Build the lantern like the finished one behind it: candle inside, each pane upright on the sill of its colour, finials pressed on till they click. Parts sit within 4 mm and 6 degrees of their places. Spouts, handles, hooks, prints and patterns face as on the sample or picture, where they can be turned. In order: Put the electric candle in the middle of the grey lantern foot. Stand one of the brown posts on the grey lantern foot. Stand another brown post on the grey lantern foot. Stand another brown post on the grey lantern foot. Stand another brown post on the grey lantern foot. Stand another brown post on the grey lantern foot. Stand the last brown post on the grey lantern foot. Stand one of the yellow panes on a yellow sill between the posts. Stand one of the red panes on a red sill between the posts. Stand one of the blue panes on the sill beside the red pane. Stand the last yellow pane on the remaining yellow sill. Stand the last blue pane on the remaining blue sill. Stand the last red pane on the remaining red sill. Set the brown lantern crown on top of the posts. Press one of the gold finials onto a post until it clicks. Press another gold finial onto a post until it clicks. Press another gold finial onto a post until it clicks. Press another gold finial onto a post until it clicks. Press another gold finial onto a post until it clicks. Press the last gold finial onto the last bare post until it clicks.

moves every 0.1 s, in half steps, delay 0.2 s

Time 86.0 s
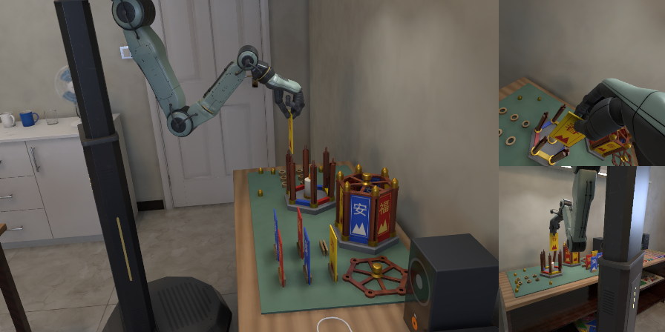C522 R530599614508599510600491504000t520546648i532563650m509563650r486551567e432600616

hold
hold
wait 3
R502506500t504523491m498488493
R504516500500502500500
R504528500
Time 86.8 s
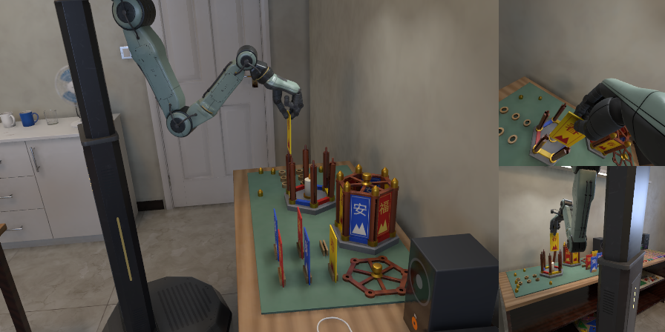C522 R530599613508599510600492504000t520546648i532563650m509563650r486551567e432600616

R502536500
R498536500
R498530500
R500518498
R500510500
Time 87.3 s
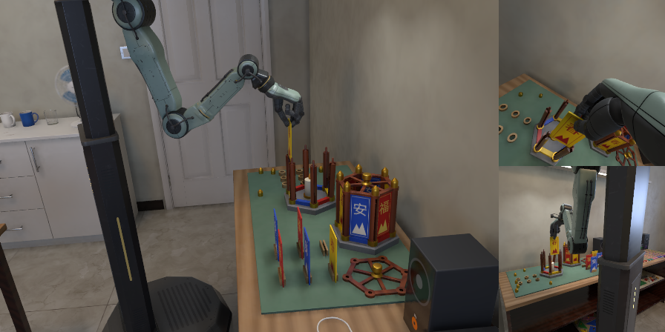C522 R531608613508599510600492503000t520546648i532563650m509563649r486551567e427602617

R500504500
hold
hold
hold
R500510500
R498524502
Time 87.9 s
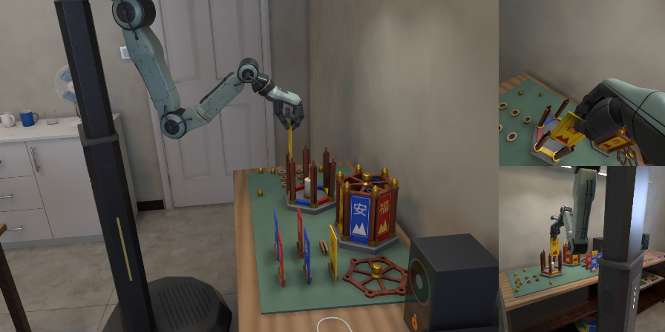C522 R531609613508599510600492503000t520546648i532563650m509563649r486551567e426602618

R498542502500498498500
R498558502
R498576502
R498586502
R498590500
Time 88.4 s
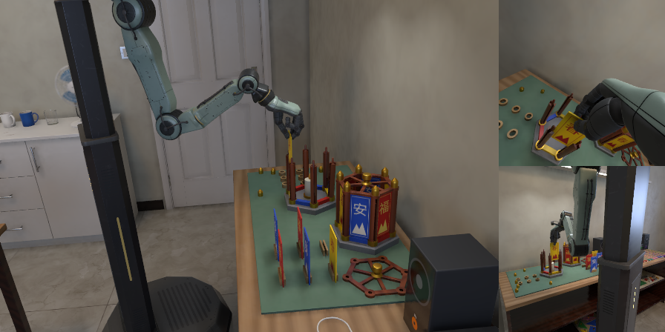C522 R530623614508599510600491504000t520546648i532563650m509563649r486551567e419603619

R500586500
R500568500
R498548500
R500528500
R500514500
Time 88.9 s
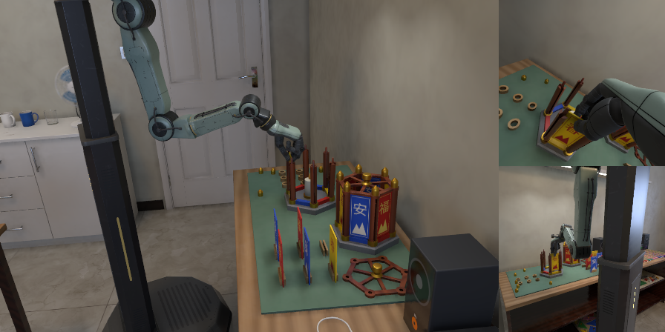C522 R530643614508599510600491504000t520546648i532563650m509563649r486551567e413604621

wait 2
R500500500t502512496i498494498m498494497
Rt500501500i500499500m500499500
Rt500499500i500501500m500501500
R500500500
Rt500500499i500501499m500501499
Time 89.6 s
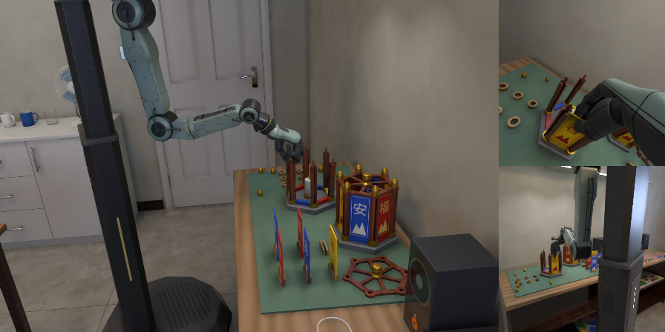C522 R530645614509599510600491504001t520544649i532564650m509564650r486551567e413604621

Rt500499500i500501500m500501500
Rt500496500i500506500m501505500r500500501
Rt500491500i499511500m500511500r500498506
Rm499510500r501497508
Rt500495500r501497508
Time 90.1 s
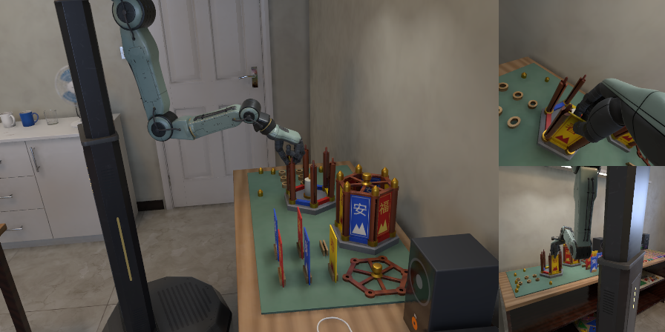C522 R530645614508599510600491504011t520540648i532570650m510569649r486551569e413604621

R500498500t500500501r501499506
R500488500t500497500i500504500m500504500r500500504
R500476500t500494500i500507500m500507500
R500454500t499495500
R500432500r500500501
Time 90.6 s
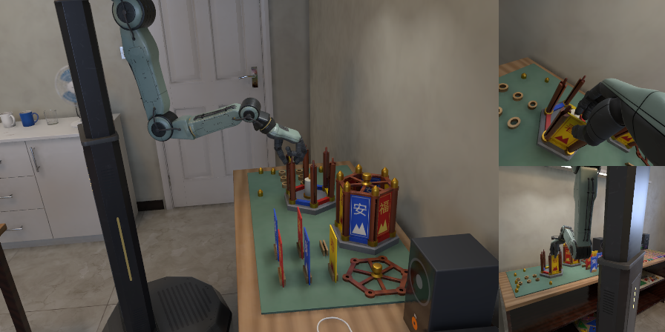C522 R530642614509599510600491504027t520533648i531579650m509579649r487548579e413604621

R504412498t500499500
R510404495500504502500
R525416488500510504500
R542440480503516506500
R560476472505524508500
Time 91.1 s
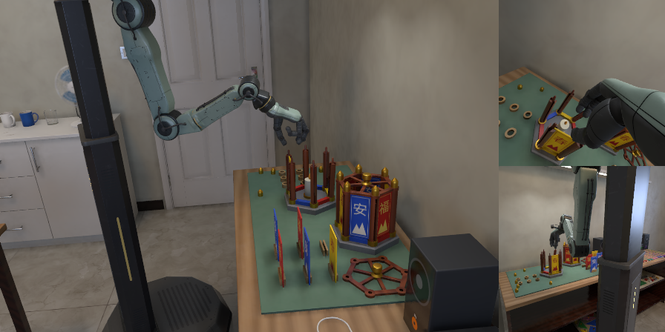C522 R533620612508599509600492500034t519530649i531583650m509583649r487548580e422603619

R571508465505532510500
R577528462505534510500
R579536462505534510500
R577536462505534508500
R571534465503532506500
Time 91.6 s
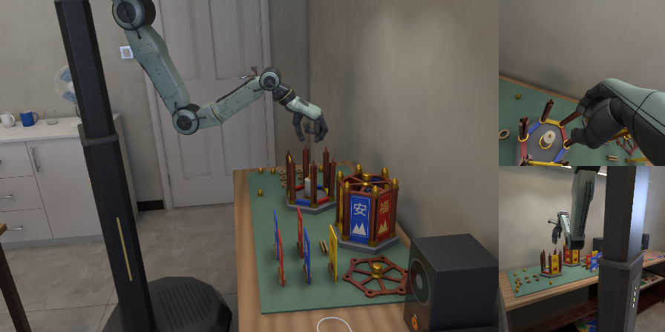C522 R552622603502599513596502472034t519529648i531583650m509583649r487548580e442596615

R557530470502526504500
R544524478502520504500
R529516485500514502500
R517510490500508500500
R508506495500504500500
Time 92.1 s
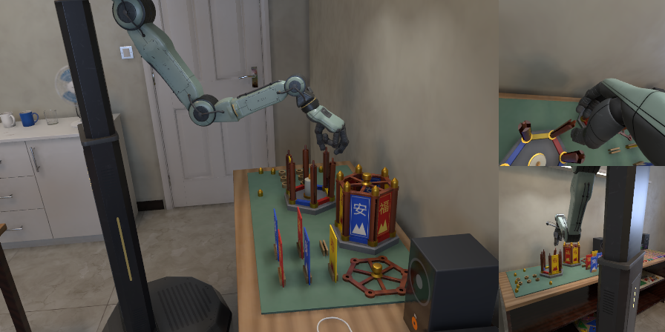C522 R566628596500599516587508452034t519529648i531583650m509583649r487548580e455589613

hold
hold
hold
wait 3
R500506500500498498500
R500514502500496498500
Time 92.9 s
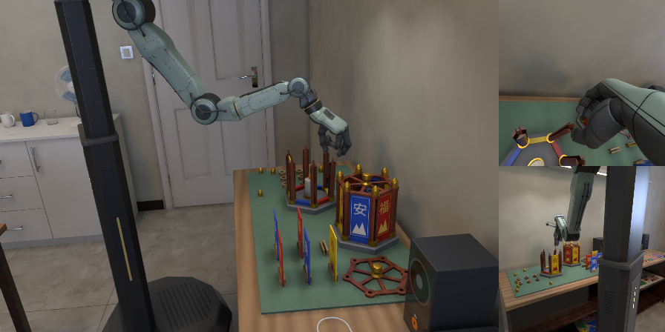C522 R567629595500599516586508450034t519529648i531583650m509583649r487548580e456589613

R500528502502496498500
R500540504502494498500
R499550506
R501552508t500501500i500498500m500499500
R501542508t500505500i500495500m500496500
